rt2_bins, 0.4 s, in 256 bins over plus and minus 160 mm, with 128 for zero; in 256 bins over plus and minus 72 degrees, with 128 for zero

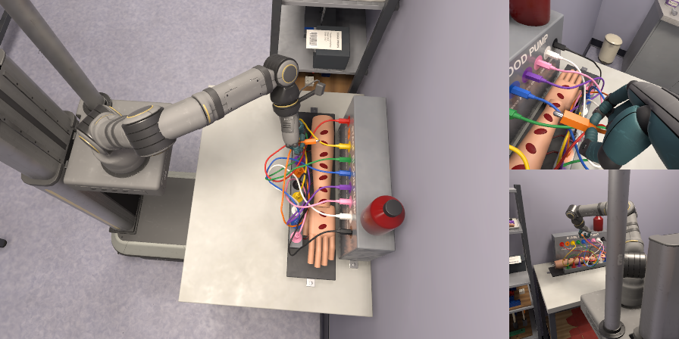R 570 12 1045, 43 9 -90, -17 -97 -18, 0, tips 13 31 90, 16 45 91, 5 38 53. Base. Camera 482 -388 1901, -3 35 -94, 100 8 -1

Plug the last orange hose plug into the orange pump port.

0 159 139 128 128 126 128 255 128 128 128 128 128 128 128 128 128 128 128 128
